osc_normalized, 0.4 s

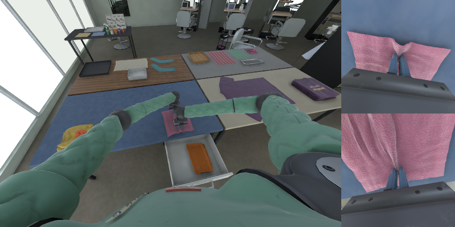R 650 -212 818, 0 -1 -100, 0 -100 1, 6. L 837 -204 818, -1 0 -100, 0 -100 0, 6. Base. Head -12 50. Camera 142 -22 1671, 62 -13 -77, -21 -98 0

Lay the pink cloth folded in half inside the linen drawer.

[-0.004, 0.006, 0.201, 0.000, 0.000, 0.000, 0.87, -0.004, -0.013, 0.194, -0.015, -0.007, -0.001, 0.87, 0.000, 0.000, 0.000, 0.000, 0.000]
